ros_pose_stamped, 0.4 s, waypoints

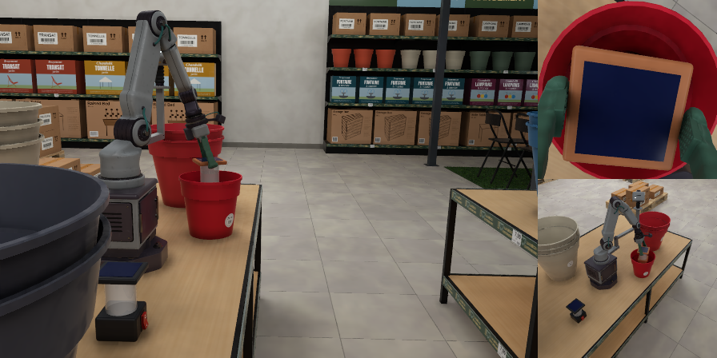R 196 273 237, 28 10 -95, 32 -95 -1, 94. Camera 408 -1246 500, -1 98 -20, 100 2 2
pose: {position: {x: 0.1959, y: 0.2734, z: 0.2371}, orientation: {x: -0.975, y: -0.161, z: -0.148, w: 0.027}}
gripper: {position: 0.0942}

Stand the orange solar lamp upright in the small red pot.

pose: {position: {x: 0.1951, y: 0.2725, z: 0.1838}, orientation: {x: -0.976, y: -0.160, z: -0.146, w: 0.027}}
gripper: {position: 0.0760}
